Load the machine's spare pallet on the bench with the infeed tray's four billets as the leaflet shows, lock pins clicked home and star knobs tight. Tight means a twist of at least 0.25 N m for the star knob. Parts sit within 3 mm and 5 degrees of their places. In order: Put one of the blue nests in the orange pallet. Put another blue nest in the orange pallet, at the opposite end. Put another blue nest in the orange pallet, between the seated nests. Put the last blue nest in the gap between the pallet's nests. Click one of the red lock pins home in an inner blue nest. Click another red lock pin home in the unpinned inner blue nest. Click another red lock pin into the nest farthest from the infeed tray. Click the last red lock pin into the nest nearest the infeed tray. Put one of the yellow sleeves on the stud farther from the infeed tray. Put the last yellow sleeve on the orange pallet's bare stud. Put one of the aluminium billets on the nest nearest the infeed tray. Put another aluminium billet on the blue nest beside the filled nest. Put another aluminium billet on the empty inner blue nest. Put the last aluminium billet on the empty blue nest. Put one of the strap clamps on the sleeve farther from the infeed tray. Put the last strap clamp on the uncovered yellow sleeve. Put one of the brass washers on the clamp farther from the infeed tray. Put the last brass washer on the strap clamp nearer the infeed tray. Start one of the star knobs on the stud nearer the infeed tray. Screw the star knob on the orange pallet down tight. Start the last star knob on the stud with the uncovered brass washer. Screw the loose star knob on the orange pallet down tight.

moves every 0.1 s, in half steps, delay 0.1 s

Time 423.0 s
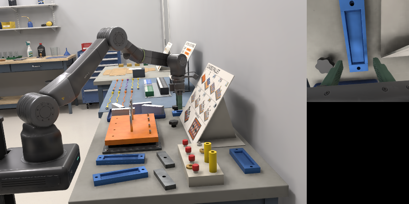C513 R526603653500600500505500400064e454510605

R498528497
R498522497
R499512498
hold
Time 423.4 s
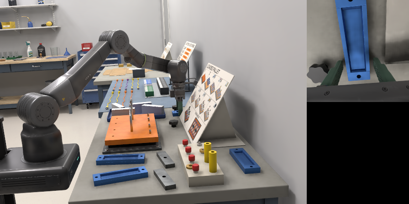C513 R526609653500600500505500400064e455512606

hold
R499496498500498500472
hold
hold
hold
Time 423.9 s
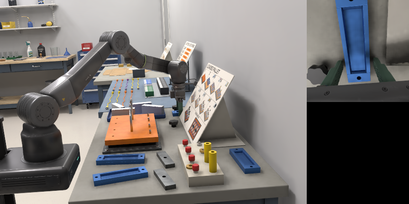C513 R526609653500600500506500400064e456512606

hold
hold
hold
hold
R496478498
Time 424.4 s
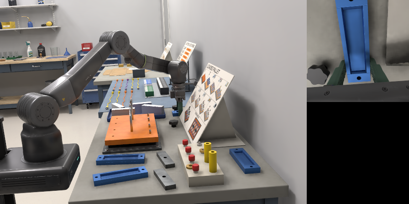C513 R526609653500600500506500400048e456512606

R494452497
R488420495
R483400494
R472388491
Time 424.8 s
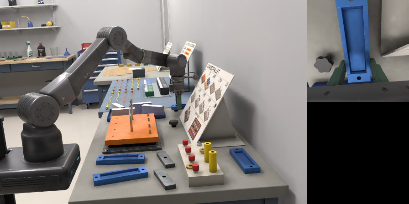C513 R524595652499600500506500400048e452505603

R462388487
R452398484
R442410480
R433430476
